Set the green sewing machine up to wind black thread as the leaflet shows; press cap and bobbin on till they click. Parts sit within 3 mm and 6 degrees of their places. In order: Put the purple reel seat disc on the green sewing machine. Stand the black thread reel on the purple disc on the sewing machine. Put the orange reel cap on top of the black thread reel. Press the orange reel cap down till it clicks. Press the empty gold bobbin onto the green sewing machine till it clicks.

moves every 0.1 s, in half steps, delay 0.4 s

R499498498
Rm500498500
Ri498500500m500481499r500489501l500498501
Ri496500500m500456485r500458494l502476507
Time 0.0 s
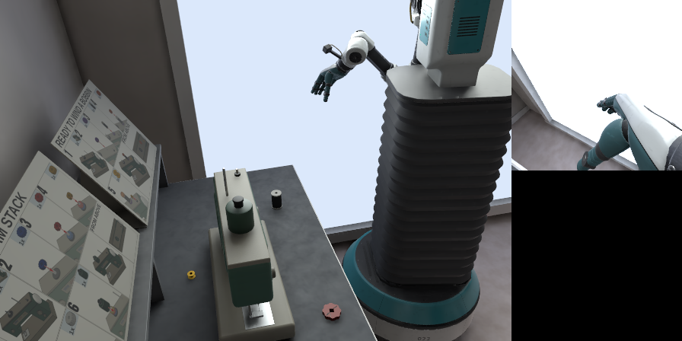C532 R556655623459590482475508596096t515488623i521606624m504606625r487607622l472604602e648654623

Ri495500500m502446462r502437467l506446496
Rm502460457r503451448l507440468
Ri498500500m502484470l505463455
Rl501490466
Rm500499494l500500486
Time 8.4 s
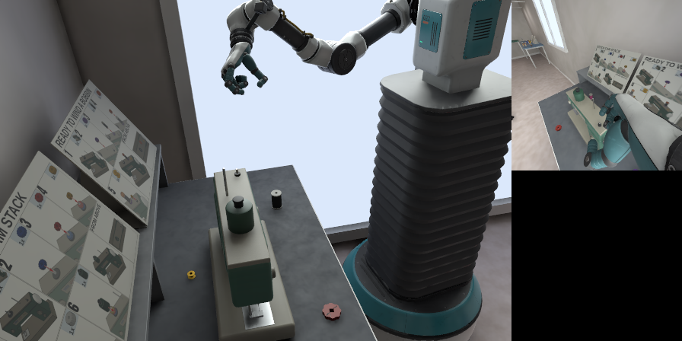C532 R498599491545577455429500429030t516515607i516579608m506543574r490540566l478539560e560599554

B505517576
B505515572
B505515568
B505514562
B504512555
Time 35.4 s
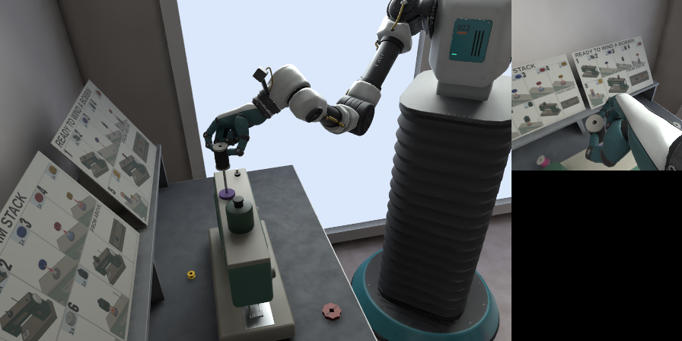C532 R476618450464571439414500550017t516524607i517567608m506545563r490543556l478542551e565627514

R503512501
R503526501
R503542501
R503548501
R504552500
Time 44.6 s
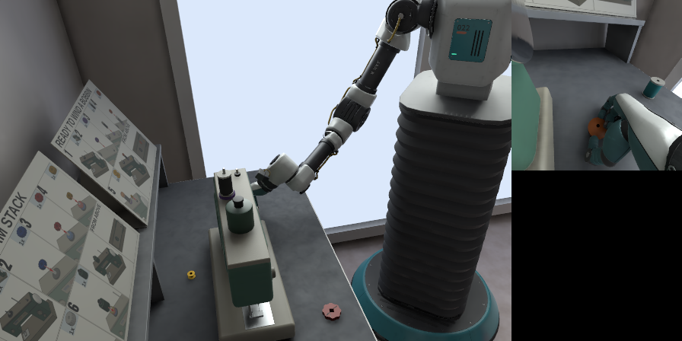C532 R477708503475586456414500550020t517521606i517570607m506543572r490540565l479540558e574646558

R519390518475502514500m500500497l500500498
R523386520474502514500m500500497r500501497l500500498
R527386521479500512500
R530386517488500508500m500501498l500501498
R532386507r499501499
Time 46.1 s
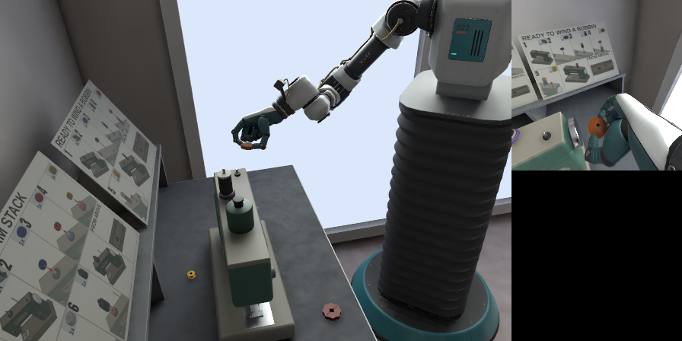C532 R488639498464572441414500552020t517522606i517570608m506545563r490542556l478542551e563637578

R474460395526500486500
R479474411521500488500
R484486432513500494500
R491494467
hold
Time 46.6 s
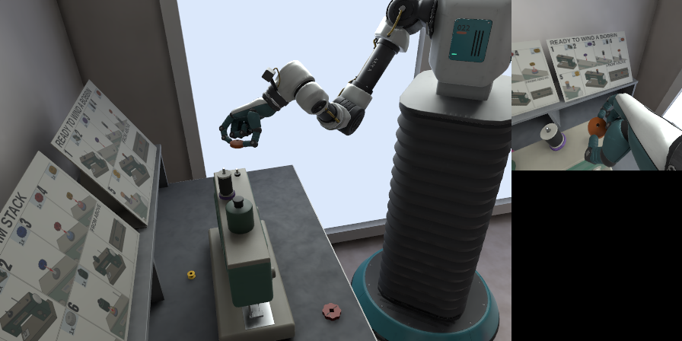C532 R483626473470580448414500551020t517522606i517570608m506545563r489543556l478542550e564636532

hold
hold
hold
hold
hold
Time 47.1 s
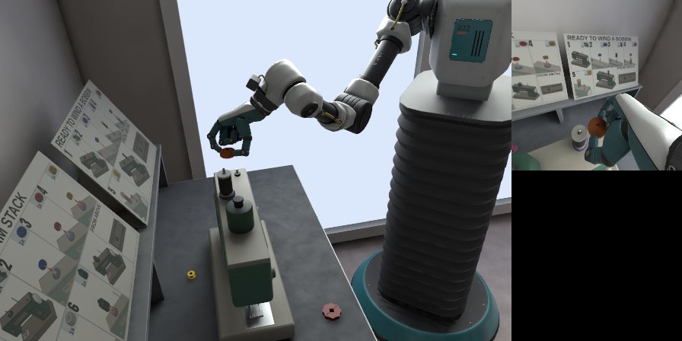C532 R479623459475587458414500551020t517522606i517570608m506545563r489543556l478542550e563625513

R504496500
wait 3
R500496487
R496496473
R493498461
R491502462
R495506469
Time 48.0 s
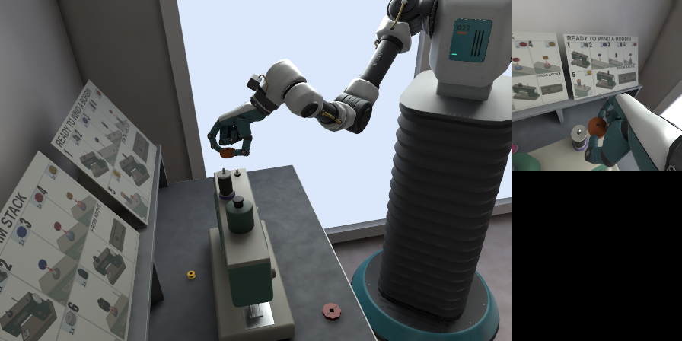C532 R479623459474587457414500551020t517522606i517570608m506545563r489543556l478542550e563625513

R498508481
R501510493
R502510499
R503510501
R503508501
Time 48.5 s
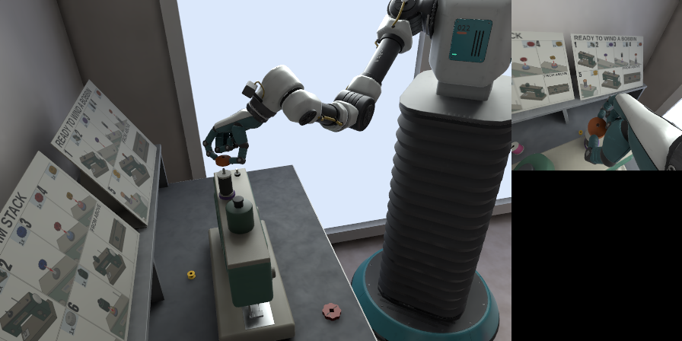C532 R477624451475587457414500551020t517522606i517570608m506545563r489543556l478542550e564620507

R503504501
hold
hold
hold
R505498502
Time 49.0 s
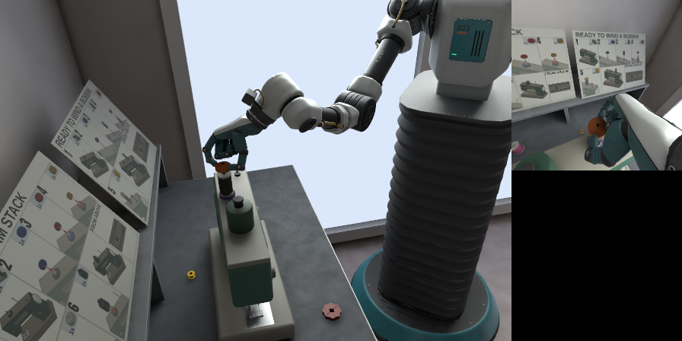C532 R476627450474587457414500551020t517522606i517570608m506545563r489543556l478542550e564621507

hold
hold
hold
R503494501
hold
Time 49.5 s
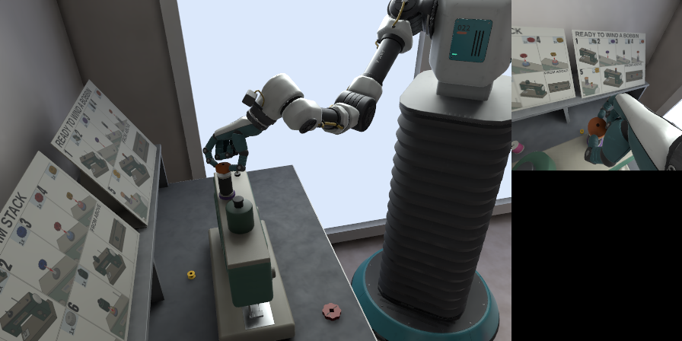C532 R477628450475587457414500551020t517522606i517570608m506545563r489543556l478542550e564621507

R503498501t500516494i503484493
R503502501t500517494i503483493
R503506501t500518493i503482492
R503506501i502482492
R503504501t501509497i501490496
Rt501500500i500499500
Rt500498500i500502500
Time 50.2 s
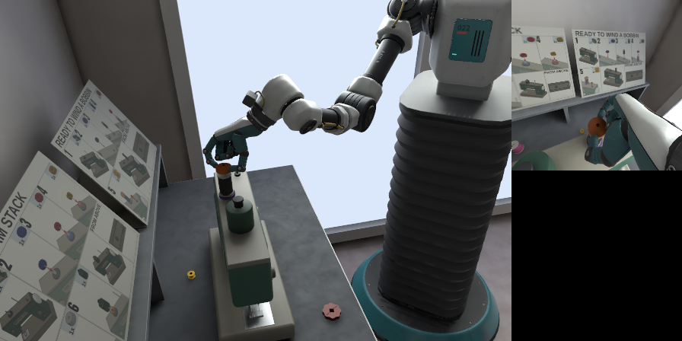C532 R477629450475587457414500551020t517522607i518570608m506545563r489543556l478542550e564622508

Rt499495501i499504500
Rt498495501i500505500
Rt499497500m500500501r500500501
Rt500499499i499502499m500499505r500499502l500499501
Rt501500499m500498507r500498506l501498505
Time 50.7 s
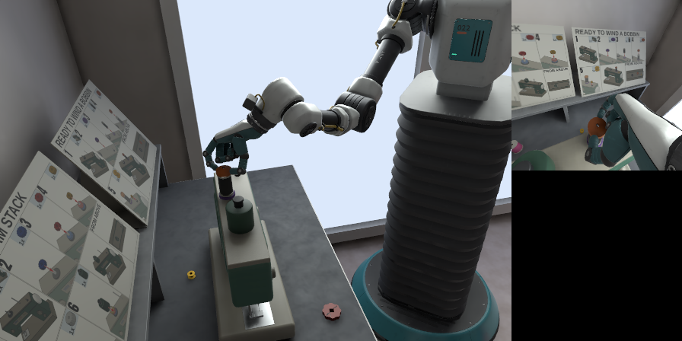C532 R477630450474587457414500551021t517522607i518571608m506545563r489543556l478542550e565622508

R504494500m500499507r500499504l500499504
R504490500i499500500m500500506r500499506l501499506
R503486501r500499505
R503484501l501499504
R503486501m500500501r500500502
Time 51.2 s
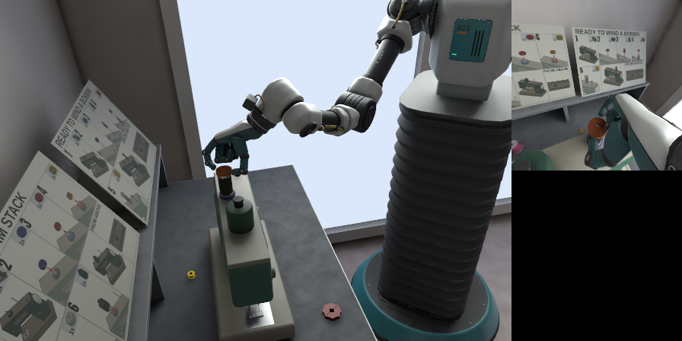C532 R477630450475587457414500551028t516517607i517576607m506544568r490541558l478541552e565622508

R503486501
R503486501
R503486501
R503488501
hold
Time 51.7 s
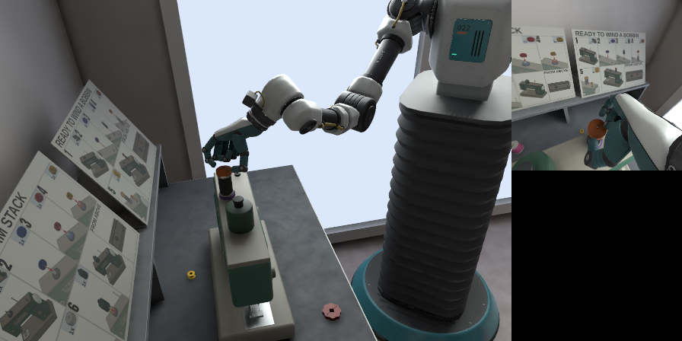C532 R477628450474587457414500551028t516517606i516576607m506544574r490540565l479539559e564622508

hold
Rt501505500i501494500
Rt501512500i501488500
Ri501488500
Rt501508500i501490500
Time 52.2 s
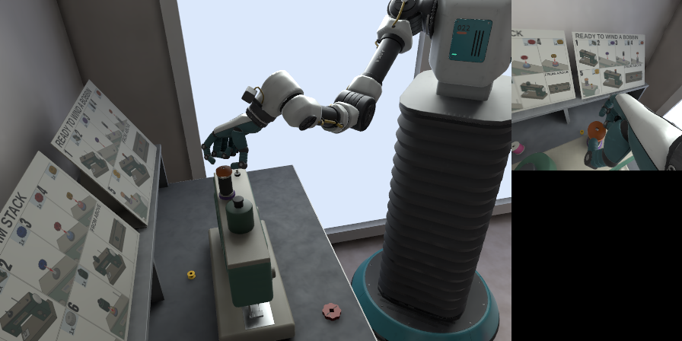C532 R476626450475587457414500551028t516517606i516576607m506543574r490540566l479539559e564621507

Ri501495500
Rt500505500i500497500
Rt499498499i500498499
Rt500501498i501492497m500500498r500500498l500500498
Rt500502500i500499500m500500501r501500500l500500501
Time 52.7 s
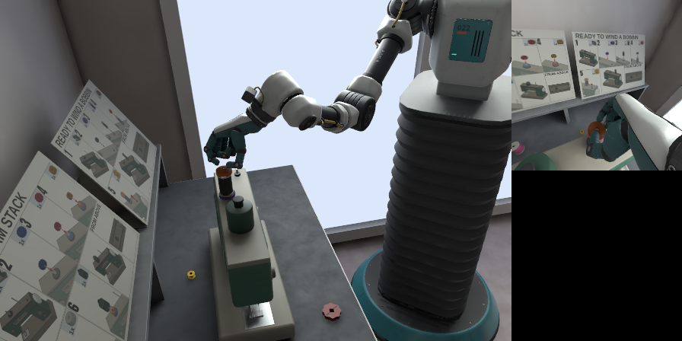C532 R476626450474587457414500551008t517529607i518562608m506543574r490540566l479539559e564621507

Rm500500501r500500501l500500501
Rt501503499i500499500m500500501r500500501l501500500
R503500501t501501500i500501501l501500500
R503506501
R503510501t500499501
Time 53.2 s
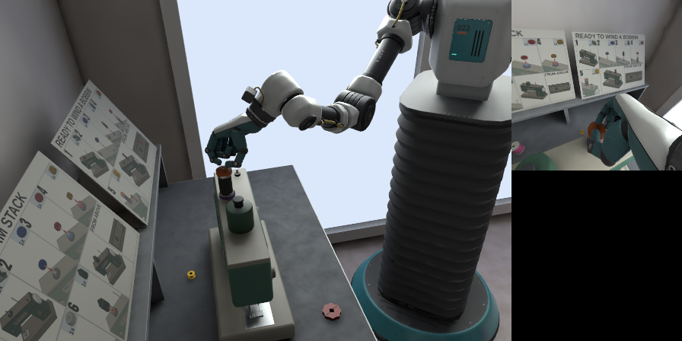C532 R476626450474587457414500551003t517533606i518558607m506543574r490540565l479539559e564621507

R503508501
R505510502
R504514500i499501500
R503518501t498499501
R503522501i499502501
R503526501
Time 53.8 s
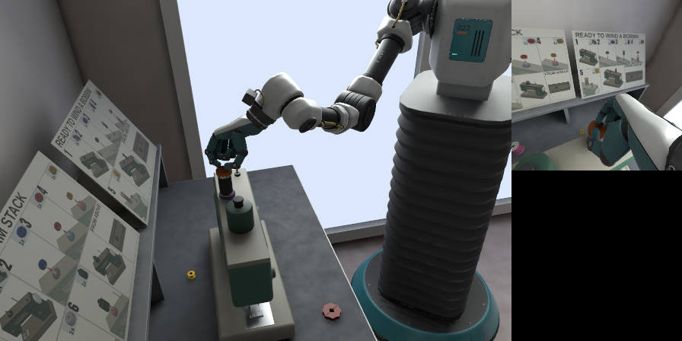C532 R476627450474586457414500551002t518534606i519559608m506543574r490540566l479539560e564621508

R503532501
R503536501t497499503i499502502
R503540501t498500501i499500501
R503542501t499503500i500498500m500500497r500500497l500500498
R503546501i500497500l500500497
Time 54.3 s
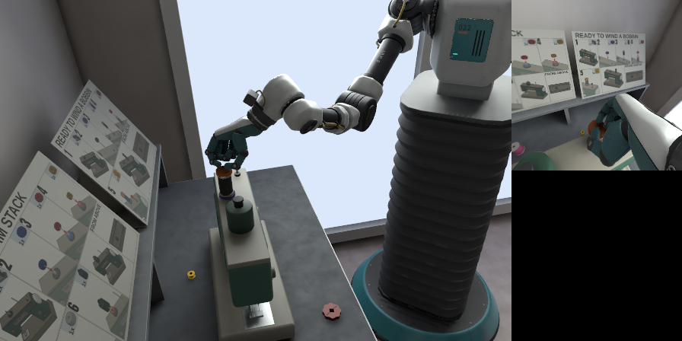C532 R476628450473586456414499551002t519534605i518560606m506543574r490540566l479539560e564622508

Rt498504500i500496500m500500497r500500497
R499500498500500500500t498504501m500500497r500500497l501500497
Rm500500497r500500497
Rm500500497r500500497l501501498
Rt499502500i500498500m500500497r500500497l500500498
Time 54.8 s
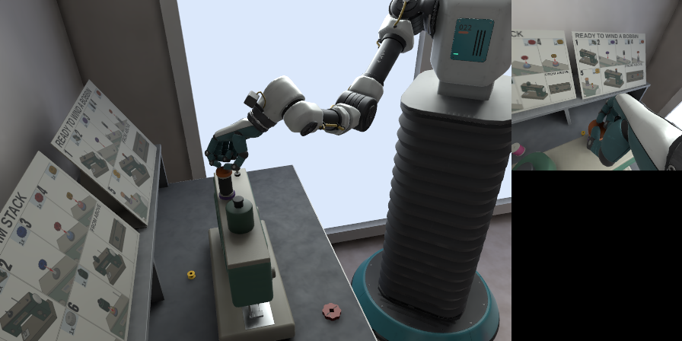C532 R476629450472585456414498551001t520536603i519559604m506543572r490540564l479539558e564622508

Ri500498500m500500497l500500498
Rm500500497r500501498l500500498
R503500501t499500501i500500501r500501498l500501498
R506484508t499498502i500502501m500501498l500501499
R511462515498500501500t499497502i500503501m500501500r499502500l500501500
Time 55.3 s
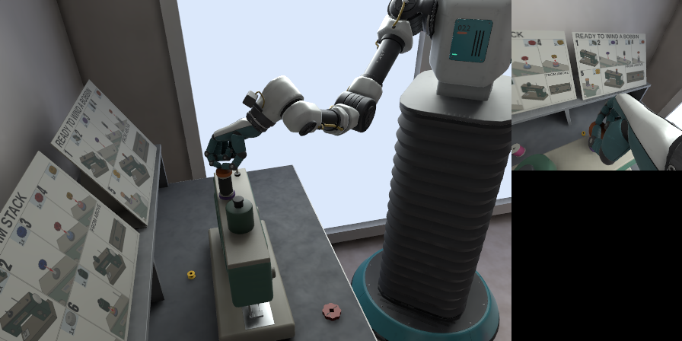C532 R476628450472585456414498551000t519539603i519556605m506543567r490540560l479540554e564622508

R515440522489498505500t499495502i499505502m500500508r500500506l500499506
R515432524478496510500m500499507
R507444521476494511500m500500506
R501468513r500500502
Rm500500502r500500502l500500502
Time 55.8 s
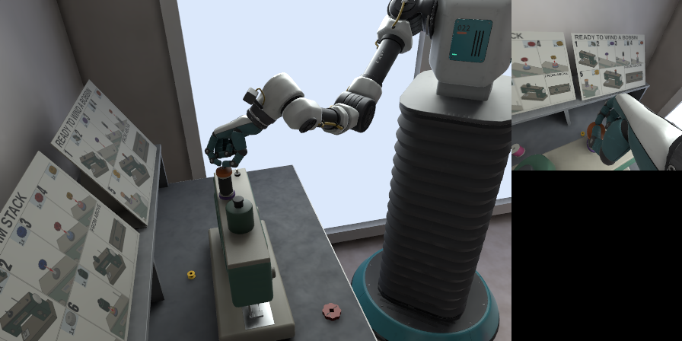C532 R476626451472585455414499551000t518538605i519556606m506544564r490541557l479540552e564622509

Rm500500502
Rr500500502
Rt512506502i499507503m500498505
Rt534521500i498536511m498512534r499499516l501498505
R503496503t544537489i503565501m495555552r496524548l497507528
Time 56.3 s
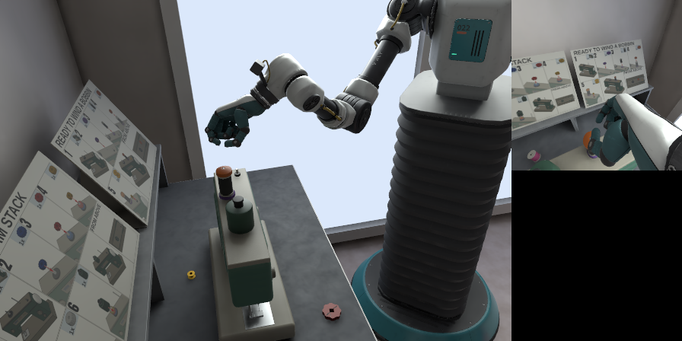C532 R477615455469577444412500548003t518534606i518560608m507544572r490541564l478539558e563625514

Rt533549475i505568485m498600527r492575548l487542544
Rt507550468i508540483m500595491r493597516l477575524
Rt492535476i507515490r496578482l484570498
Rt491516487i505506494m501511492r500527486l494534488
Rt493503500i503500500m500491508r501504496l498511492
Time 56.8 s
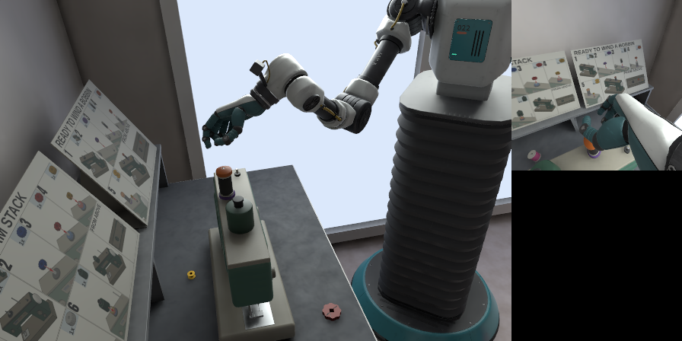C532 R477615454469577444412500548010t551553607i516598619m504557612r490541588l481539570e563625513

Rt494493510i503492507m500450522r502473515l500495503
Rt489485516i502479517m501405498r505423508l509458512
Rt482480516i501474518m501408455r507404468l519425490
Rt480483512m501447442r505433443l517435459
Rt487490506i500489506r502479450l515471455
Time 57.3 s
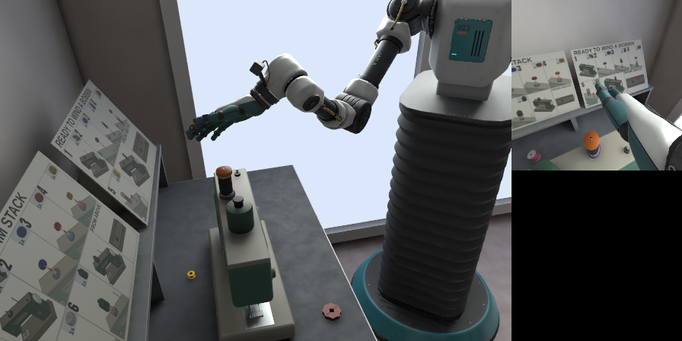C532 R477615454469577444412500548025t559603574i527641600m504646609r483638605l457615592e563625514

Rt493497501l504497473
Rt499498500m500500494r500501493l501500494
R501496502i500499500m500501495l500500496
R490502502496498502500t500498500l500500498
R478504504493496503500t500499500
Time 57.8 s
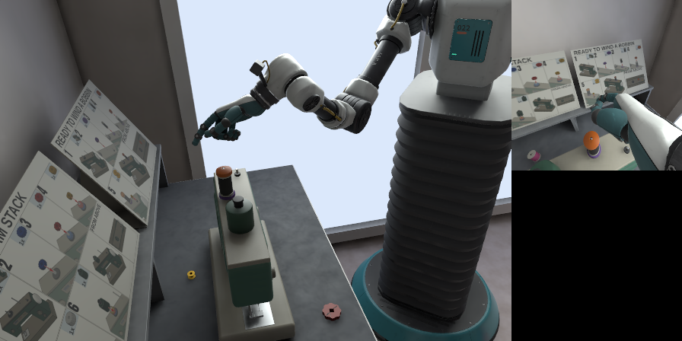C532 R477615454469577444412500548000t534580595i528612621m505539571r490536566l478537564e563625514

R471498509493494503500
R475486512493494503500
R487484510
R498490505
hold
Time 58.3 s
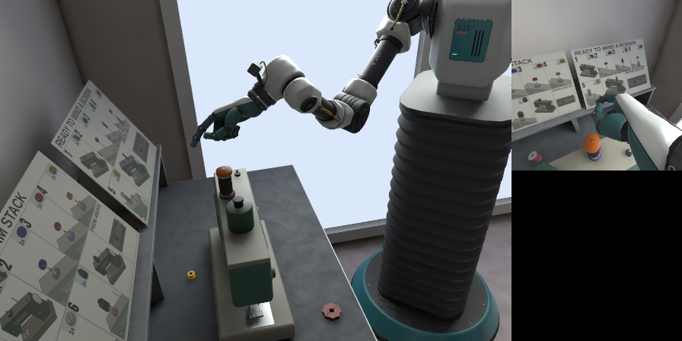C532 R475616455469576442412500547000t533578595i528610621m506540564r490537559l478537555e562626515

hold
B502499501
B508496504
B517493509
B526489513
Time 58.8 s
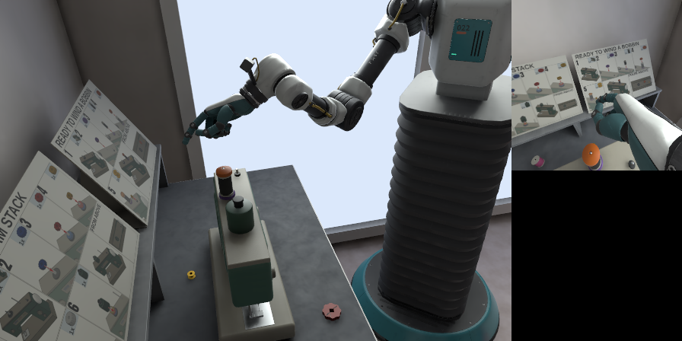C532 R471615456470573439411500545000t533578595i528610621m506540564r490537559l478537555e559625518

R495504494500500500500 B534486517
B539484519
B541483521
B542482521
B540483521
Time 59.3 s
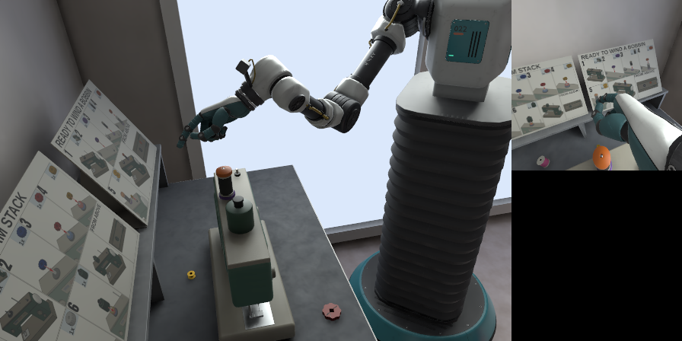C532 R468614449471573438410500543000t533578595i528610621m506540564r490537559l478537555e553625512

B537485519
B531487516
B524490512
B515494508
B507497504
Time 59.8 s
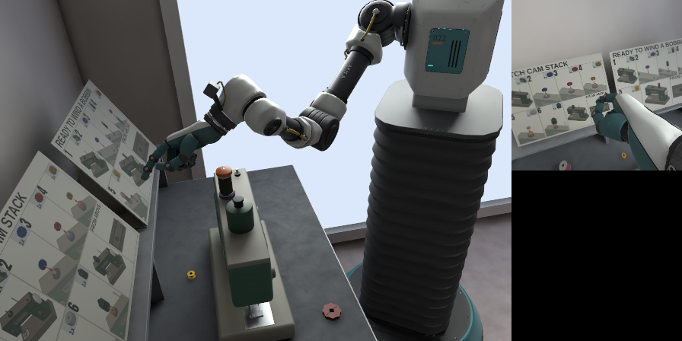C532 R454615419476573436406500535000t533578595i528610621m506540564r490537559l478537555e536625490

hold
hold
hold
hold
hold
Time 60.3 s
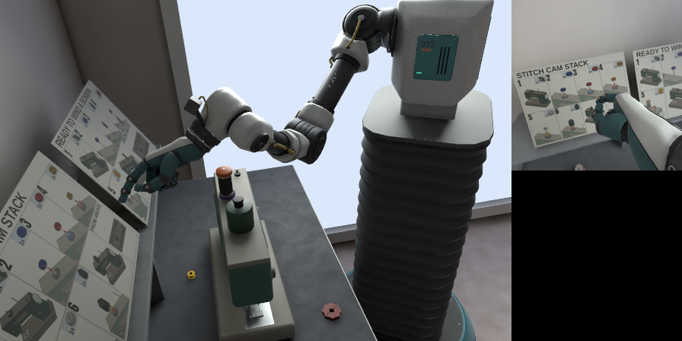C532 R450615404479573435405500531000t533578595i528610621m506540564r490537559l478537555e528626479

hold
hold
R505494502
hold
hold
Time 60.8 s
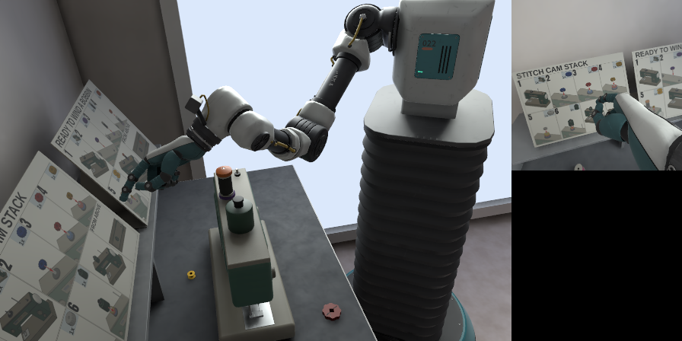C532 R450615404479573435405500532000t533578595i528610621m506540564r490537559l478537555e528625479

R504508514501498493500
R504522529499496483500
R504536547496496473500
R504542556494494468500
R504546562490492465500
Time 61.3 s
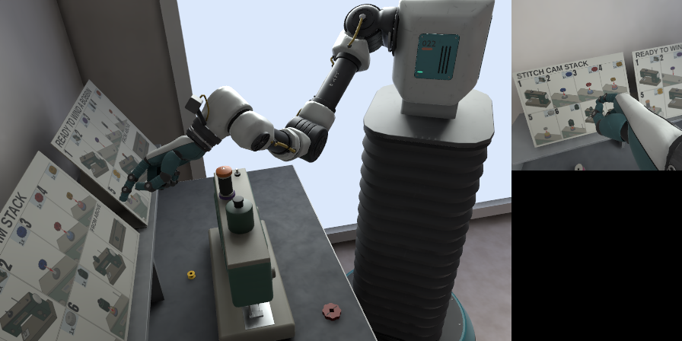C532 R450615404479573435405500532000t533578595i528610621m506540564r490537559l478537555e528625479

R504548562488492464500
R504548562486494465500
R504548560483496464500
R503550563485498463500
R503554563489500461500
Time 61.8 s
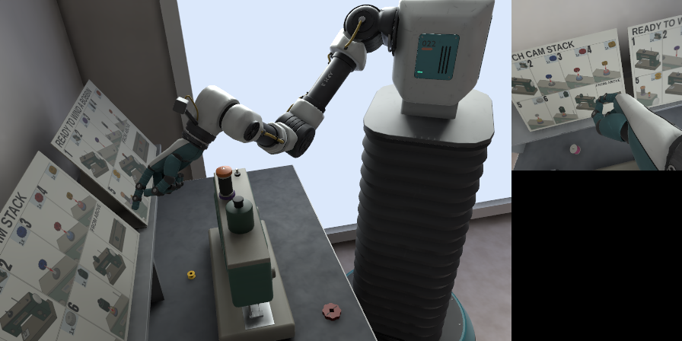C532 R451624415498573431406523527000t533578595i528610621m506540564r490537559l478537555e519628494

R504564560490500460500
R504576556493502461500
R506584546500500462500
R506586537507496464500
R507584525513488465500
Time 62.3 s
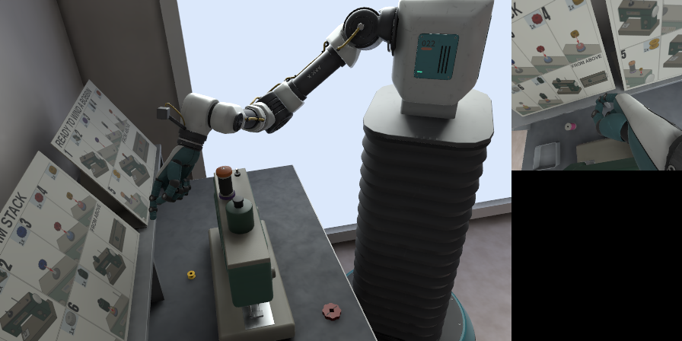C532 R452637430521561423418553520000t533578595i528610621m506540564r490537559l478537555e508623525

R507578519517482470500
R510574513519476474500
R511572510519476478500
R510566508514480483500
R510556507508488488500
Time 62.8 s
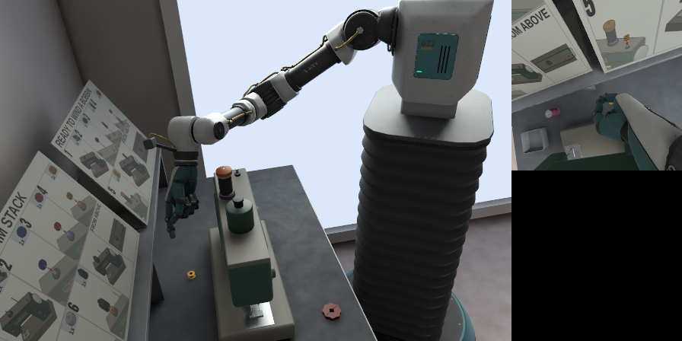C532 R453658441541552425439577520000t533578595i528610621m506540564r490537559l478537555e506620533

R507534506504494494500
hold
hold
hold
R501506502
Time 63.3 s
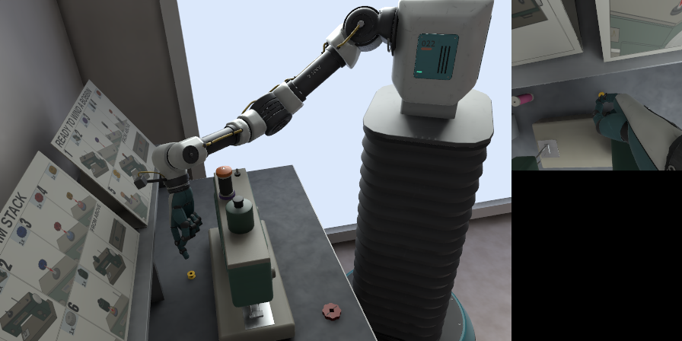C532 R456676444562550440451585520000t533578595i529610621m506540564r490537559l478537555e508623514

R501518502
R500530504
R500534504
R500534504
R501532502
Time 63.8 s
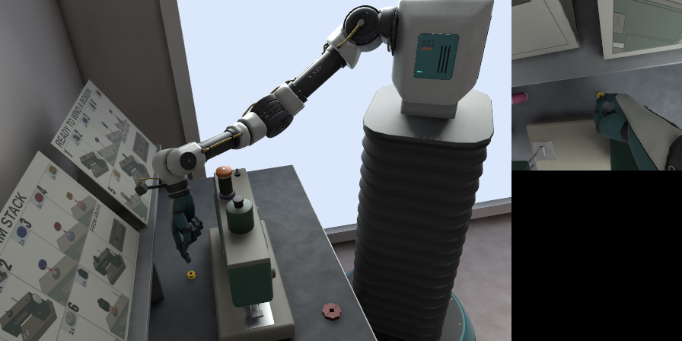C532 R456679445563550441451585520000t533578595i529610621m506540564r490537559l478537555e508623512

R501524502
R503518501
R503508503
hold
Ri500503499
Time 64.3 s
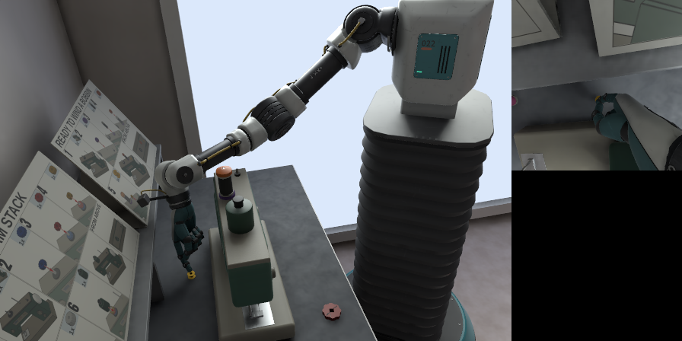C532 R455688445563550441451585520000t533578595i528610621m506540564r490537559l478537555e509622506

R505498502i500504499
Ri500505498
R504498509
R505498520i500506498
R502498537i500506498
R502498547i499507497
R502498556
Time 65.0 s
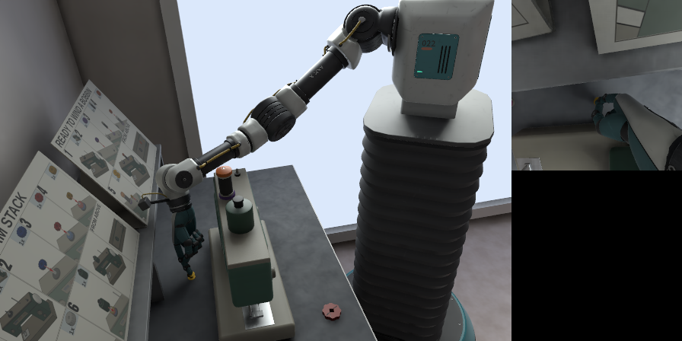C532 R455690445563550441451585520000t533578595i529607623m506540564r490537559l478537555e509621503

R501498559i498508497
R501498559
R500498557
R500500557i497507497
R501500559i497507497
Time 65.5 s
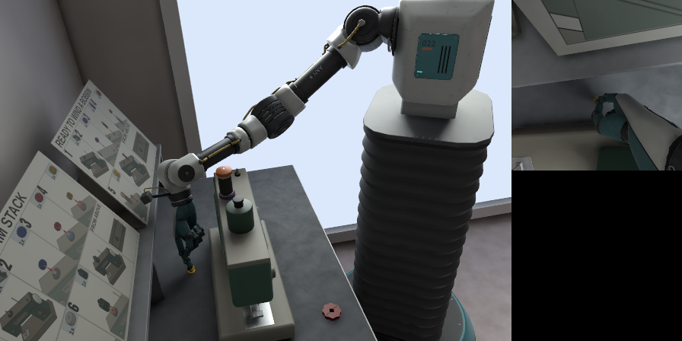C532 R455690453563550441450585519000t533578595i530608622m506540564r490537559l478537555e509624513

R501500559
R501500559i497508497
R501500559
R501500559i497509497
R500500557
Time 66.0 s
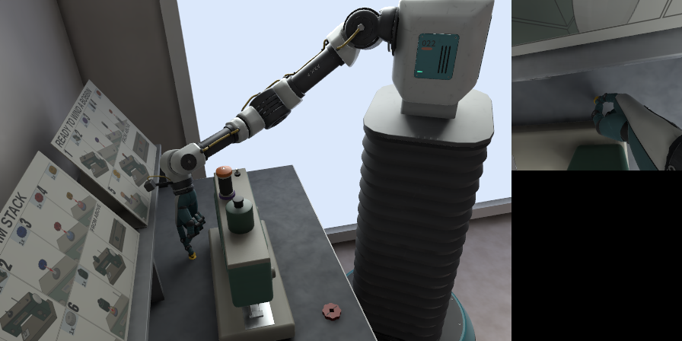C532 R454690466563550440450585519000t533578595i530608622m506540564r490537559l478537555e507623527

R501500555503500497500i497509496
R500500548i497509496
R501500541i496510496
R504500529i496510496
Ri496510495
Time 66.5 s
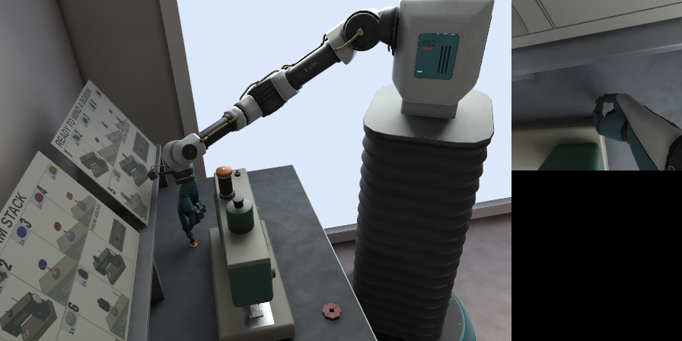C532 R453690479562550440450584519000t533578595i529609622m506540564r490537559l478537555e506619539

Ri497510495
R505502502i498510495
Ri499509496
hold
R505498502i499510495
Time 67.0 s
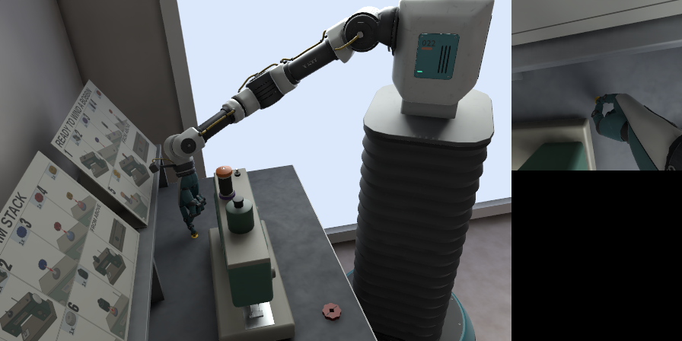C532 R452690487563550441450585519000t533578595i528609622m506540564r490537559l478537555e505615544

R505478502i500510495
R505456502502500499500
R507438492500498504500i500503499
R511432477497494508500i501495503
R516432458495486513500i501493504
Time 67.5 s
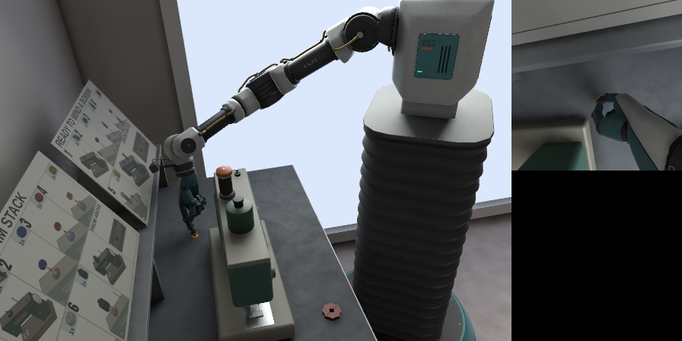C532 R452690487563550441451585519000t533578595i527611621m506540564r490537559l478537555e505615544

R515436442491478518500i501493503
R511442438488472521500
R506448442488470521500
R502454446487468519500
R501458449487468519500
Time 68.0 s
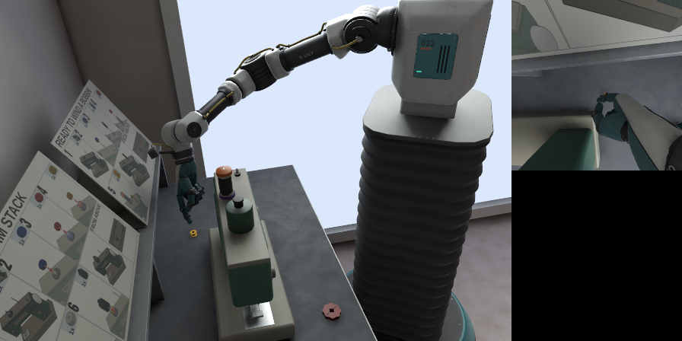C532 R454676482563554444444581514000t533578595i528613620m506540564r490537559l478537555e501603552

R499458450487468519500
R498456448488470521500
R495454447487472524500
R492450444484476527500
R490448445482484528500
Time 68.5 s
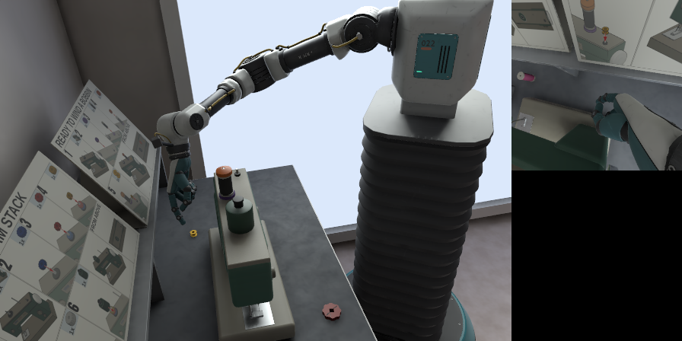C532 R454664468567560455430570489000t533578595i528610621m506540564r490537559l478537555e500603549

R486446445479494532500
R485446448480502533500
R483446448481506535500
R484448450482510533500
R484450450480512533500
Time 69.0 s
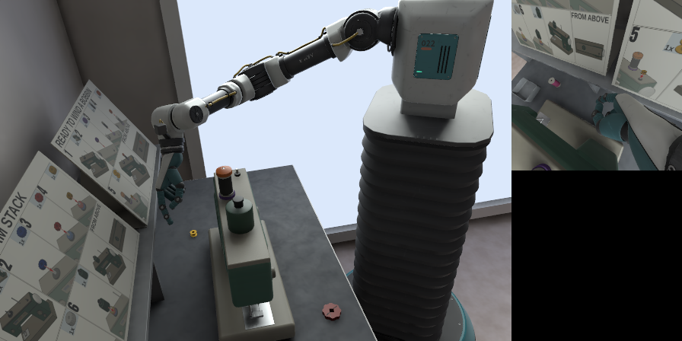C532 R451653455561569460421550466000t533578595i528610621m506540564r490537559l478537555e500607542

R481450449479510532500
R481452449479506532500
R485458454480500524500
R491468462484496518500
R496482478
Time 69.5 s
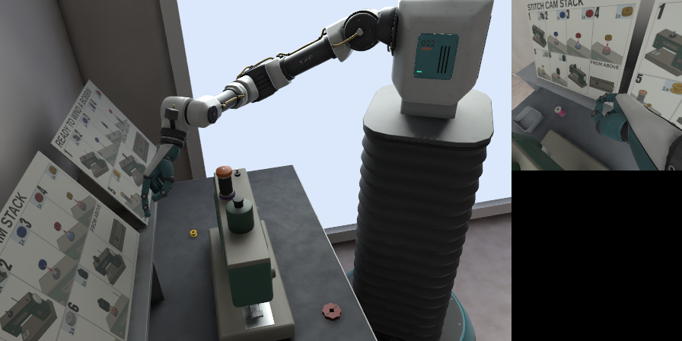C532 R445641442536576445408519466000t533578595i528610621m506540564r490537559l478537555e500609541

hold
hold
R503496503
hold
Rt500498502
